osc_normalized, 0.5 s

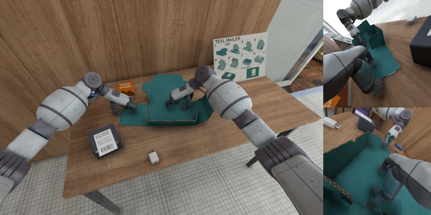R 774 -64 811, 2 4 -100, -6 100 4, 35, tips 22 21 139, 23 98 143, 9 54 93. L 726 230 805, 2 -10 -99, -5 99 -10, 31, tips 24 -22 135, 24 -93 135, 8 -54 93. Base. Head 2 48. Camera 187 3 1450, 68 3 -74, 4 -100 0

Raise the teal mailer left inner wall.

[0.000, 0.000, 0.000, 0.000, 0.000, 0.000, 0.27, 0.000, 0.000, 0.000, 0.000, 0.000, 0.000, 0.000, 0.000, 0.000, 0.001, -0.059, 0.121, 0.029, 0.009, 0.005, 0.71, 0.002, -0.006, -0.007, 0.000, 0.000, 0.000, 0.000, 0.000, 0.000, 0.000, 0.001, 0.001, 0.000, 0.000]
